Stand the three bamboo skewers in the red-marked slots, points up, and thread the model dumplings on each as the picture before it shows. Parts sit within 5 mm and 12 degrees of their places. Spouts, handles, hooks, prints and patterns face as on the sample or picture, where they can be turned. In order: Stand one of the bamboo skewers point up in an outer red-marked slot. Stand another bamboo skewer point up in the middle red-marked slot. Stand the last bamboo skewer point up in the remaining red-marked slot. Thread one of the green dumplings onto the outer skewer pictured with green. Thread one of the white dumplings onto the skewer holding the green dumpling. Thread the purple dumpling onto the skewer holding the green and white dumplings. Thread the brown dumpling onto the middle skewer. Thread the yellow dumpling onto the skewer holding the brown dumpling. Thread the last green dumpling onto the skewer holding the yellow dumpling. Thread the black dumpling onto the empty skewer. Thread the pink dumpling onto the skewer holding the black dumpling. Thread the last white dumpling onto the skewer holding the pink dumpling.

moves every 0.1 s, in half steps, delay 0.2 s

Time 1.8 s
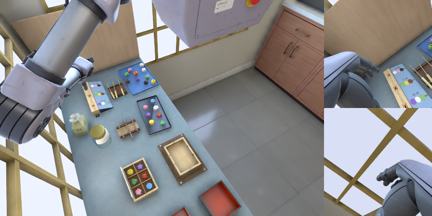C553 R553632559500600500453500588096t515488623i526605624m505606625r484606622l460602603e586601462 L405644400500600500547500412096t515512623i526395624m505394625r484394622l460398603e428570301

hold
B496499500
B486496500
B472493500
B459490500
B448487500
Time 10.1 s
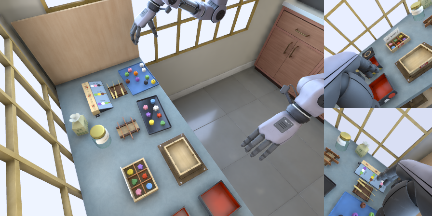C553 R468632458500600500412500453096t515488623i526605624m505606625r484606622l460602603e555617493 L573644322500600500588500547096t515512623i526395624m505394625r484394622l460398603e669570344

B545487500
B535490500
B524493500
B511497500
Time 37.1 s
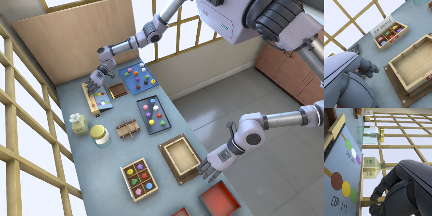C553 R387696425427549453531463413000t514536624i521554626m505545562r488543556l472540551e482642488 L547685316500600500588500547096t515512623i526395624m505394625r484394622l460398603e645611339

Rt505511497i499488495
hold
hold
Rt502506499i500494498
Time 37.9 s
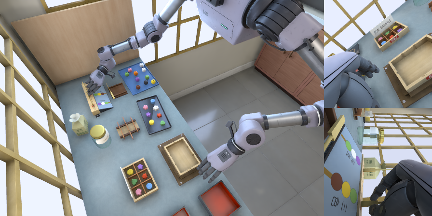C553 R388696425428550452532463413000t514535624i521556626m505545562r488543556l472540551e482641488 L547685316500600500588500547096t515512623i526395624m505394625r484394622l460398603e645611339

R504498500t501498500i500501500
R516496507t501495500i501505500m500500501r500500501
R529494515500502500500t501493499i501507500m500499505r500498505l500499504
R541492522496510490500t500496500m500498507r500497506
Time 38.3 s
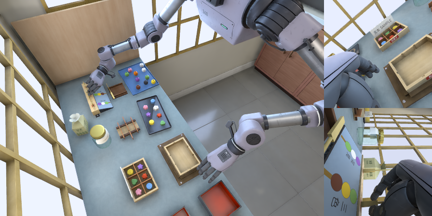C553 R389696425428550452532463413003t515533624i521558626m505545562r488543556l472540551e484643490 L546685316500600500588500547096t515512623i526395624m505394625r484394622l460398603e645611339

R543488522493518478500t500499500i500503500m500499509r500498507l500499504
R537488515489524466500t500501500r500499505l500499505
R530490509487528460500m500501504r500500504
R524492505486532457500t500501500m500500502l500499503
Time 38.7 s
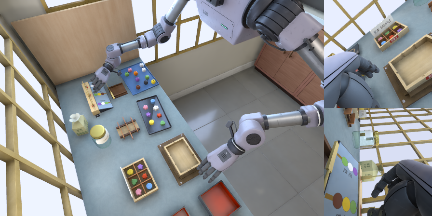C553 R398694430431559458515455412009t515529624i522563626m505543572r489540563l473538556e497650498 L547685316500600500588500547096t515512623i526395624m505394625r484394622l460398603e645611339

R522492505486534455500
R520494505486534453500m500500501r500500501l500500501
R518494505486532453500
R516496505486532455500
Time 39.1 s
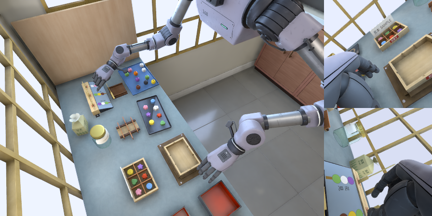C553 R403693432445577467478448417008t515530624i522563626m505543574r489540566l473538559e508654496 L547685316500600500588500547096t515512623i526395624m505394625r484394622l460398603e645611339

R518498505486534453500
R518498505488534454500
R516498505488532454500
R514500505486532453500
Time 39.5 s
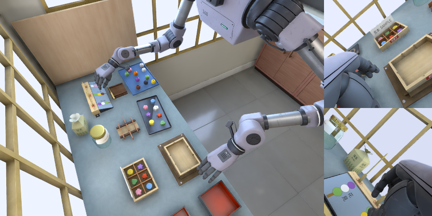C553 R408693433466589469443454432008t515530624i522563626m505543574r489540566l473538559e512655492 L547685316500600500588500547096t515512623i526395624m505394625r484394622l460398603e645611339

R516502505488532456500
R516506505488534454500
R516510505486534453500
R514516505486532455500
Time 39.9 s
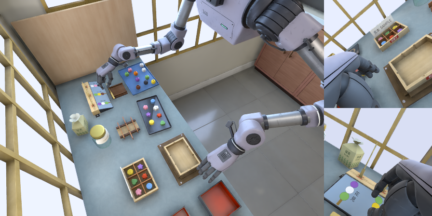C553 R412693434490593466416474453008t515530624i522563626m505544574r489540566l473538559e513656489 L547685316500600500588500547096t515512623i526395624m505394625r484394622l460398603e645611339

R512522506488532456500
R510524504489528460500
R506526504489524466500
R502528502493518476500
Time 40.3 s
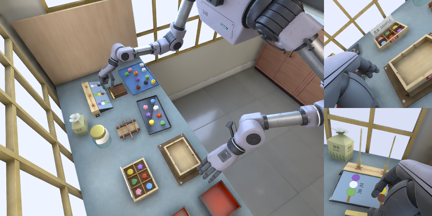C553 R415697435511589457403500476008t515530624i522563626m505544574r489540566l473538559e511655488 L547685316500600500588500547096t515512623i526395624m505394625r484394622l460398603e645611339

R502524502496508488500
R502516500
R500506500500500498500
R500500500
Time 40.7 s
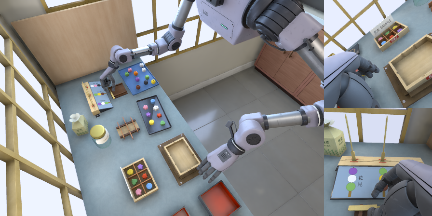C553 R416702435518586452402511483008t515530624i522563626m505544574r489540566l473538559e509655487 L547685316500600500588500547096t515512623i526395624m505394625r484394622l460398603e645611339

hold
hold
R500504500
R500508498
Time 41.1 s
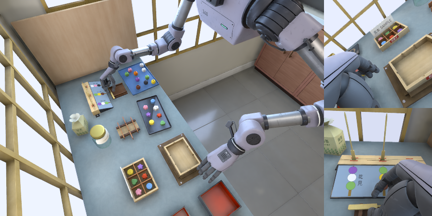C553 R416702435518586452402512484008t515530624i522563626m505544574r489540566l473538559e509655487 L547685316500600500588500547096t515512623i526395624m505394625r484394622l460398603e645611339

R500510498
R500512500
R500512500
R500510500
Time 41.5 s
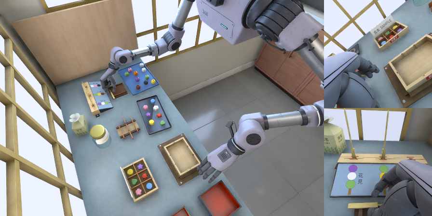C553 R416705435518586452402512483008t515530624i522563626m505544574r489540566l473538559e509655487 L547685316500600500588500547096t515512623i526395624m505394625r484394622l460398603e645611339

R500508500
R500508500
hold
hold
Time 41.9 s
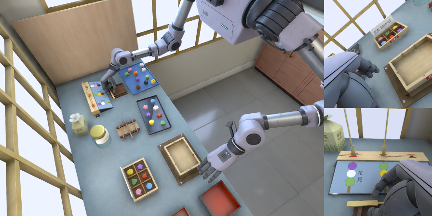C553 R416707435518586452402512483008t515530624i522563626m505544574r489540566l473538559e509655487 L547685316500600500588500547096t515512623i526395624m505394625r484394622l460398603e645611339

hold
Rt500503500i500496500
Rt500504500i500495500
Rt500504500i500495500
Rt500504500i500494500
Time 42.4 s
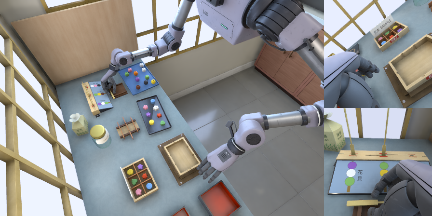C553 R416707435518586452402512483005t515532624i522560626m505544574r489540566l473538559e509655486 L547685316500600500588500547096t515512623i526395624m505394625r484394622l460398603e645611339

Rt500504500i500495500
Rt500504500i500494500
Rt500502499i500496498
Rt501506498i500493497m500500498r500500498l500500499
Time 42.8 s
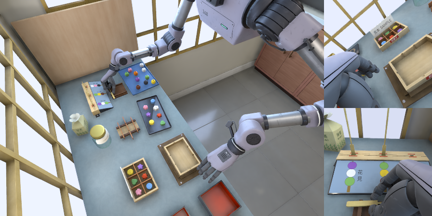C553 R416707435518586452402512483000t515535625i521556627m505544574r489540566l473538559e509655486 L547685316500600500588500547096t515512623i526395624m505394625r484394622l460398603e645611339

Rt501511496i499489495m500500497r500500497l500500497
Rt502512496m500500497
R498496500i499489496m500500497r500500497
R500486500m500500497r500500497l500500498
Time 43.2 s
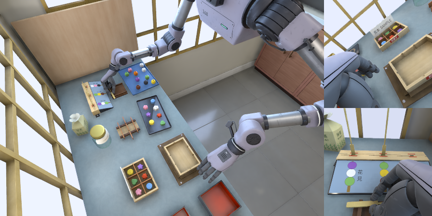C553 R416707435518586452402512483000t514536624i521554625m505544571r489540564l473538557e509655486 L547685316500600500588500547096t515512623i526395624m505394625r484394622l460398603e645611339

R500474500502498506500m500500497l500500498
R500464500506492512500m500500497r500500497l500500498
R498458500509484522500m500500497l500501498
R490454504511476534500m500500497r500501497l500501498
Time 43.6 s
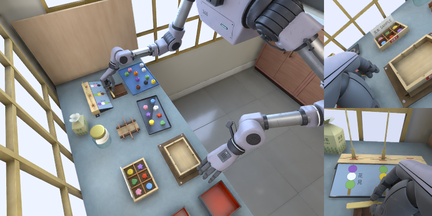C553 R416702435516588454402508481000t514537624i521554626m505544568r489540560l473538555e510655487 L547685316500600500588500547096t515512623i526395624m505394625r484394622l460398603e645611339

R484458507514472543500
R478466511516468545500m500500497r500501498l500501498
R474474511516468545500
R472480513516468547500
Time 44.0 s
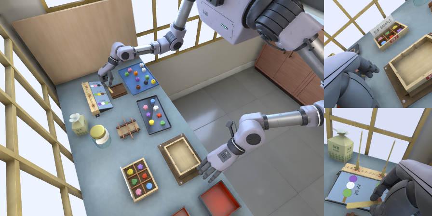C553 R412693436497594465409483461000t514537624i521554626m505544565r488541557l473539553e512655490 L547685316500600500588500547096t515512623i526395624m505394625r484394622l460398603e645611339

R474486513514468547500t503510497m500501499r500501499l500501499
R474492513514468545500
R471492515516468547500
R471492515516468547500
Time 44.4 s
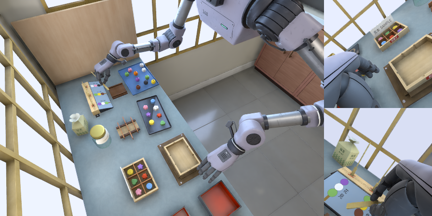C553 R405690439473592472431461439000t514536624i521554626m505544563r488542556l472540551e510655495 L547685316500600500588500547096t515512623i526395624m505394625r484394622l460398603e645611339

R473494515516468547500
R471494517516468547500
R469494517516466547500
R467496515516466547500
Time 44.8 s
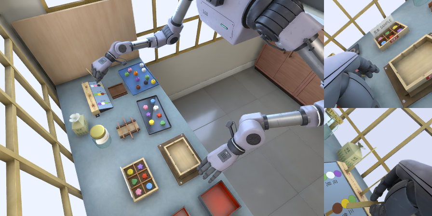C553 R398688443448581473464451421000t514536624i521554626m505545562r488542556l472540551e506652502 L547685316500600500588500547096t515512623i526395624m505394625r484394622l460398603e645611339

R464498513516468545500
R460498509516468545500
R456498504514468545500
R452500500515470541500
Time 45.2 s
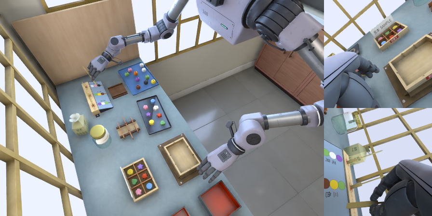C553 R390687445430564467501455410000t514536624i521554626m505545562r488542556l472540551e496647507 L547685316500600500588500547096t515512623i526395624m505394625r484394622l460398603e645611339

R452502494511478530500t504511497r500501500
R460504487505490514500
R472504487502496504500
hold
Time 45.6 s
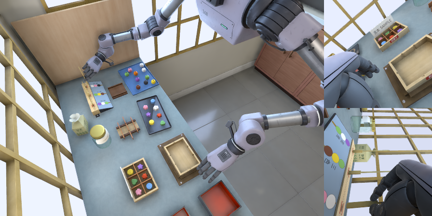C553 R379687444423550460524465410000t515536624i521554626m505545562r488543556l472540551e482640501 L546685316500600500588500547096t515512623i526395624m505394625r484394622l460398603e645611339

hold
hold
hold
R500504500
